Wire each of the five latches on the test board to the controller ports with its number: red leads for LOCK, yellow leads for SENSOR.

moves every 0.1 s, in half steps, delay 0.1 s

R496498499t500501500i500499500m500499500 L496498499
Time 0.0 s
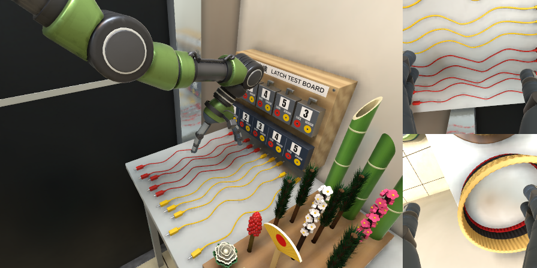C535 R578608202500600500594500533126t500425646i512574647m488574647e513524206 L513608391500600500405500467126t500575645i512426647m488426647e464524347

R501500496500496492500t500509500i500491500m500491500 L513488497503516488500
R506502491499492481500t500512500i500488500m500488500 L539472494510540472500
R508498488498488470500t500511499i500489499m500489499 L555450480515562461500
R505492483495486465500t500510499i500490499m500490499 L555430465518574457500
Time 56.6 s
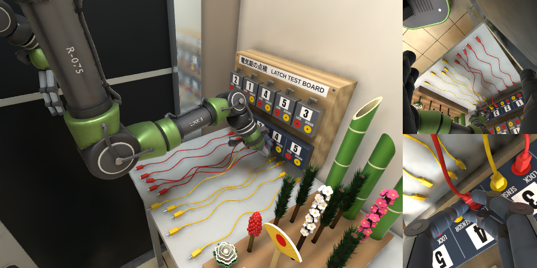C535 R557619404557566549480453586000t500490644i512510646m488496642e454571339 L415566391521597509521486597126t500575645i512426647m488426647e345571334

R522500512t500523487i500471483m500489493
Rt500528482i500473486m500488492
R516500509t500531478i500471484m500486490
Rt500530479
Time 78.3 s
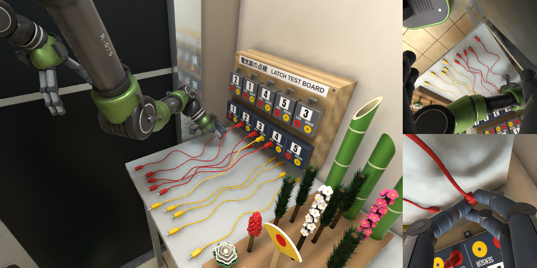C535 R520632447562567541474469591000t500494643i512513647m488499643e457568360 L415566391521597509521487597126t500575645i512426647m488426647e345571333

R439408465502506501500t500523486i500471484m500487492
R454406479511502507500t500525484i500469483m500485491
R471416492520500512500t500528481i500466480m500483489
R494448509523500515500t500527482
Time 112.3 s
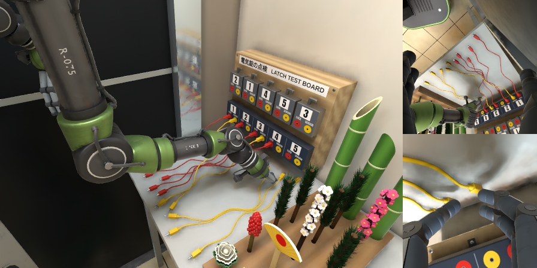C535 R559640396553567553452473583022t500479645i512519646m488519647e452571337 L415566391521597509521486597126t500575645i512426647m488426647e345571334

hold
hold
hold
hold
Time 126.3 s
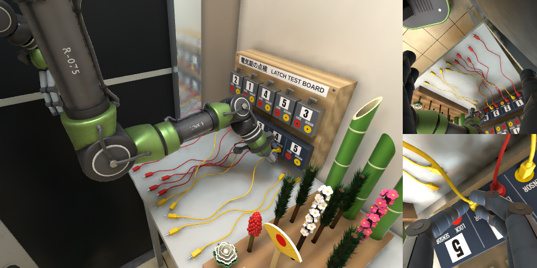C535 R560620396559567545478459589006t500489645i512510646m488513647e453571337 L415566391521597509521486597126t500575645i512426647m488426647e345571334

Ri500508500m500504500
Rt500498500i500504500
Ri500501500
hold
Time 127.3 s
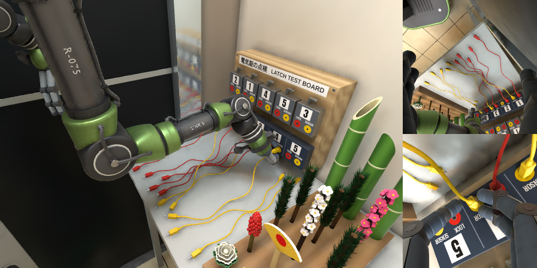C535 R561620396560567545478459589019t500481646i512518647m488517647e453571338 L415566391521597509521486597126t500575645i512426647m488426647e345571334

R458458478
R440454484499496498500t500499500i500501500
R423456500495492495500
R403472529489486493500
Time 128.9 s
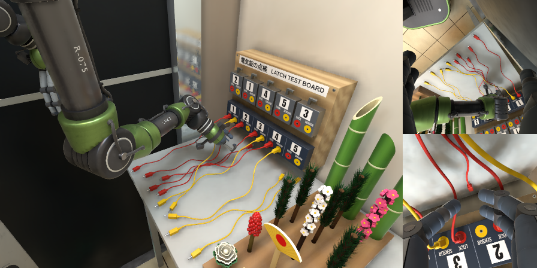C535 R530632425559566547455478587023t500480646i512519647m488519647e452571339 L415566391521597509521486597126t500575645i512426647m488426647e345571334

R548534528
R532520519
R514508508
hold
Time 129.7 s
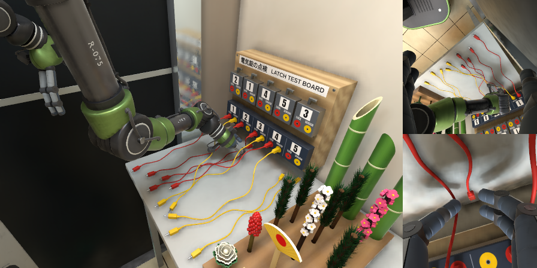C535 R540640430558566547455478587022t500480645i512519647m488519647e458570349 L415566391521597509521486597126t500575645i512426647m488426647e345571333

R508510492491516494500
R516518486484528489500
R518522488485530488500
R511522491489520493500
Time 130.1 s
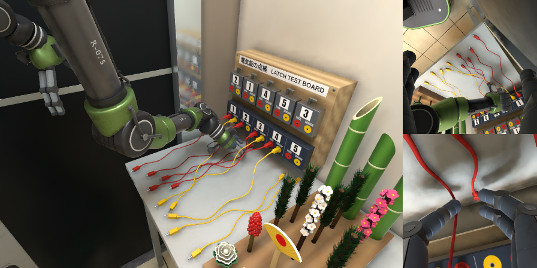C535 R541641429564566540461483591022t500480645i512519647m488519647e460569353 L415566391521597509521486597126t500575645i512426647m488426647e345571334

R500516492495510496500
R489510487
R472504480
R458504472
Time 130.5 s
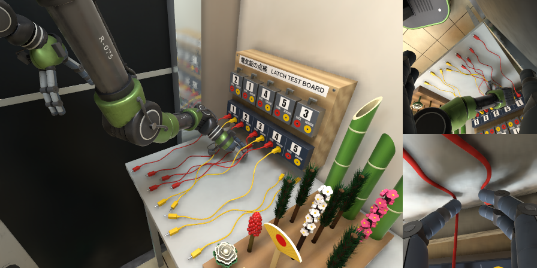C535 R542644427570565530469489595022t500480645i512520647m488519647e461568358 L415566391521597509521486597126t500575645i512426647m488426647e345571333

R449504467
R449502465
R455498469
R467494476i500498500
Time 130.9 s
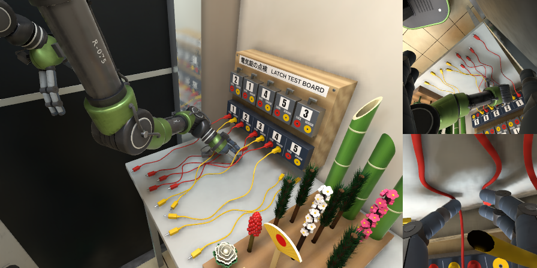C535 R535644423570565530470488595023t500480645i512520647m488519647e458569352 L415566391521597509521486597126t500575645i512426647m488426647e345571333

R484482491503500503500i500497499
R502474507507502504500t500499501
R524476525514504508500i500499500
R539484540520506512500i500501500
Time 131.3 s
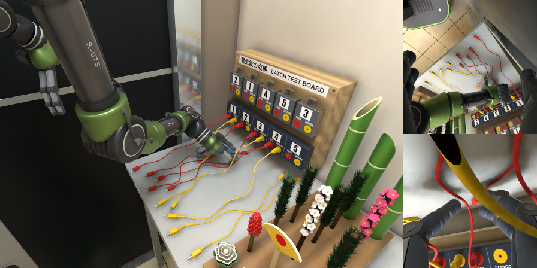C535 R531642421569566531470487594022t500480646i512518646m488519647e455570347 L415566391521597509521486597126t500575645i512426647m488426647e345571334

R546492550523506515500t500501499
R547496548523506515500t500501499
R532496534516504511500
hold
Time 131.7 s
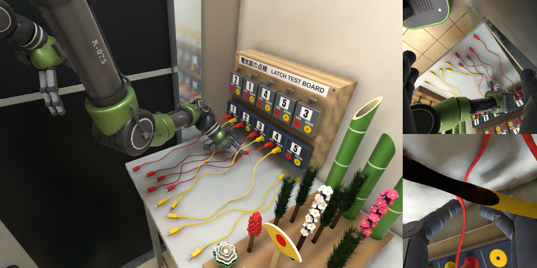C535 R539640429565567537475473593022t500480646i512519646m488519647e460569354 L415566391521597509521486597126t500575645i512426647m488426647e345571334

Rm500501500
R498496499502500501500
hold
hold
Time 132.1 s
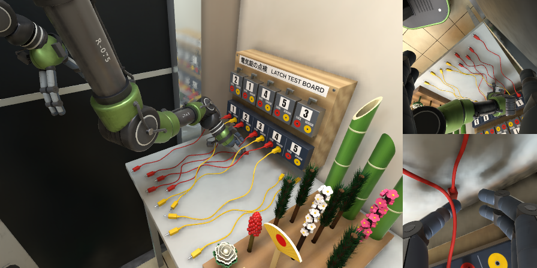C535 R541640431563567539477469592022t500480645i512519646m488519647e461568355 L415566391521597509521486597126t500575645i512426647m488426647e345571333

hold
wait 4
R482480489
R466464480
R454452471
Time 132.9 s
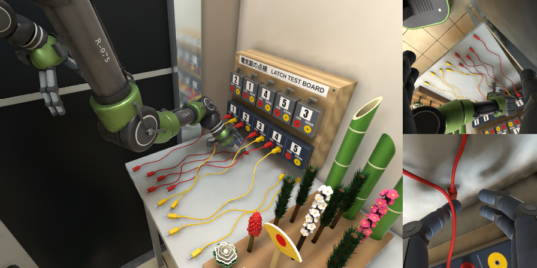C535 R540639431563567539477469592022t500480645i512519646m488519647e461569354 L415566391521597509521486597126t500575645i512426647m488426647e345571333

R452448470
R450448470
R454450473
R468466479
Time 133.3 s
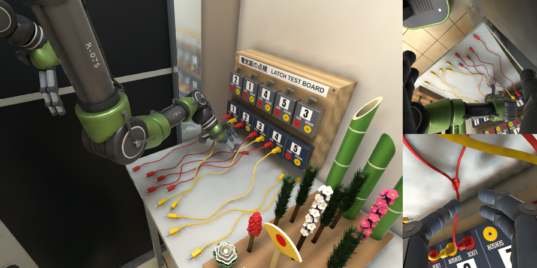C535 R532631427563567539477469592022t500480645i512519646m488519647e455571345 L415566391521597509521486597126t500575645i512426647m488426647e345571333

hold
hold
hold
hold
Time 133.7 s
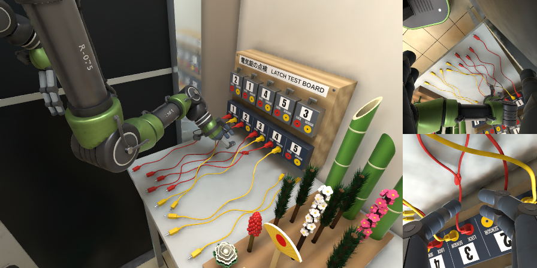C535 R528627424563567539477469592022t500480645i512519646m488519647e453571341 L415566391521597509521487597126t500575645i512426647m488426647e345571334

R503512511500504500500
R506526522501510498500
R512538532501516498500
R515540535500520500500
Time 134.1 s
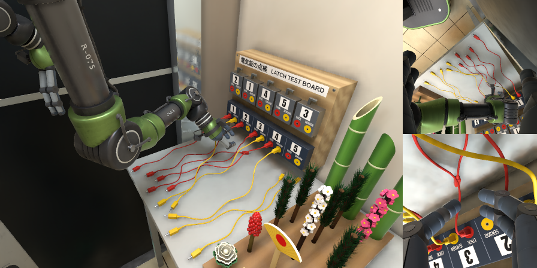C535 R529629426564567537479469593022t500480645i512519646m488519647e454571344 L415566391521597509521486597126t500575645i512426647m488426647e345571334

R517538536500526500500
R519536536500532500500
R525530530500536500500
R529524522499536502500
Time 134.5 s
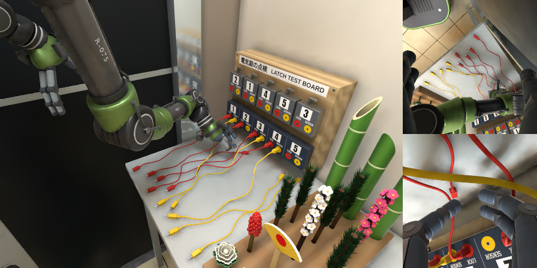C535 R532636432570566527493469595022t500480645i512519646m488519647e459568358 L415566391521597509521486597126t500575645i512426647m488426647e345571334

R533518509499532502500
R534510497500526500500m500499500
R529504483500518500500
R524500473
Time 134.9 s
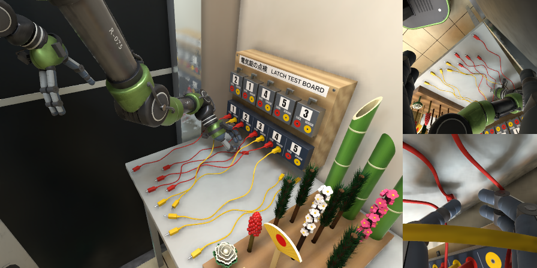C535 R538640435574566513512469594022t500480645i512519646m488519647e466562372 L415566392521597509521486597126t500575645i512426647m488426647e345571333

R522498467
R520498466m500501500
R513498477
hold
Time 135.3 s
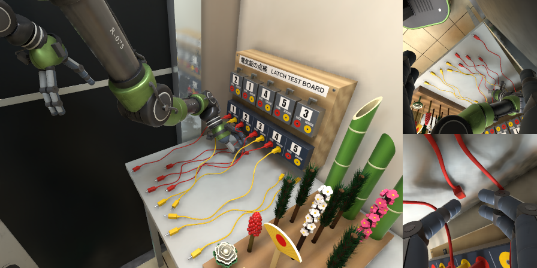C535 R542640430574566510515469594022t500480645i512519646m488519647e468563370 L415566391521597509521486597126t500575645i512426647m488426647e345571333

hold
hold
R505508489503504503500
R508516486505508505500t500505498i500496499m500496499
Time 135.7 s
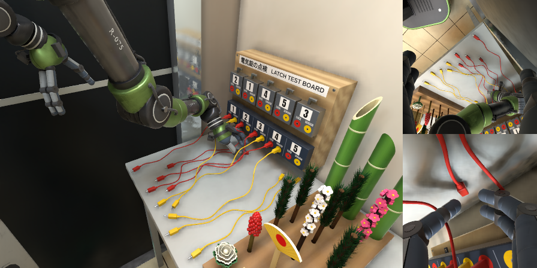C535 R543640429575566510515469594023t500480645i512519646m488520647e468563370 L415566392521597509521487597126t500575645i512426647m488426647e345571333

R508522488505508505500t500516494i500488496m500488496
R504522493t500502500i500498500m500497500
R502516499t500500502i500498501m500498501
R501510498t500498503i500505502m500499502
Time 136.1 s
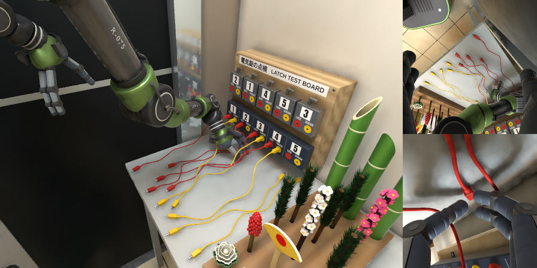C535 R544644427574567508519468593009t500488643i512514645m488514645e469562371 L415566391521597509521486597126t500575645i512426647m488426647e345571333

Ri500503501m500497501
R499502498t500503500m500495500
Rt500504501m500495500
Rm500495500
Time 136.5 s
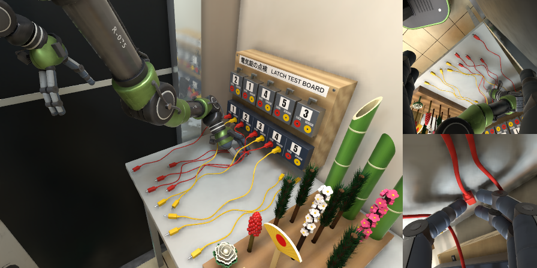C535 R544645427574567508519468593009t500489645i512517646m488511647e470562372 L415566391521597509521486597126t500575645i512426647m488426647e345571333

Rt500504501m500495500
Rt500505500m500495500
Rt500501500m500494500
Rt500499500m500494500
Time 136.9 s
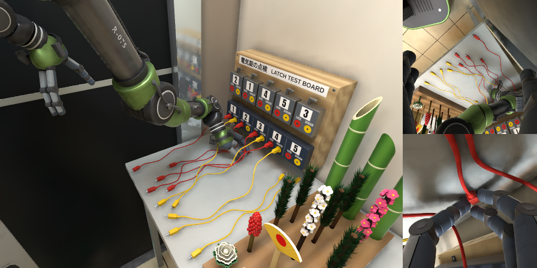C535 R544645427573567508520468593002t500493646i512518647m488506647e470562372 L415566391521597509521486597126t500575645i512426647m488426647e345571333

Rt500507497i500495498m500495497
Rt500521488i500484494m500485491
Rt500532478i500474488m500476484
Rt500527482i500477490m500480488
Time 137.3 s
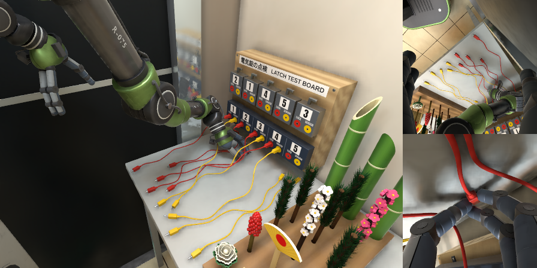C535 R544645427573568508520468593000t500496645i512517646m488502646e470562372 L415566391521597509521486597126t500575645i512426647m488426647e345571333

Rt500520488i500481492m500486492
Rt500514493i500485495m500491496
Ri500486495
Rt500514493
